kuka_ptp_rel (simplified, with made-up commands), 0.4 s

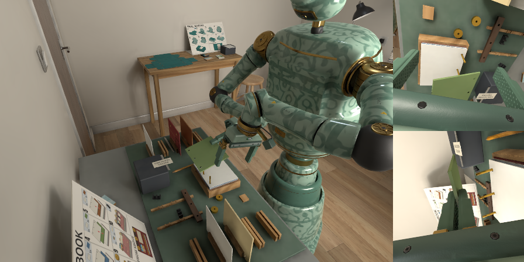R joints 47 24 -94 123 4 -123 40, 433 -55 144, 97 0 -25, -25 0 -97, 3. L joints 94 40 -92 121 101 -94 19, 450 116 191, 23 -12 -97, 97 0 23, 110. Torso joints 308. Base. Camera 799 627 699, -33 -77 -54, -91 41 -2

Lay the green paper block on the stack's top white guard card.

R: PTP_REL {A1 -4.76, A2 -5.65, A3 -7.25, A4 -13.79, A5 -15.96, A6 -1.00, A7 8.80}
R: GRIP(0.1)
L: PTP_REL {A1 1.80, A2 -1.30, A3 1.53, A4 -7.69, A5 16.58, A6 -1.61, A7 -7.26}
L: GRIP(110.0)
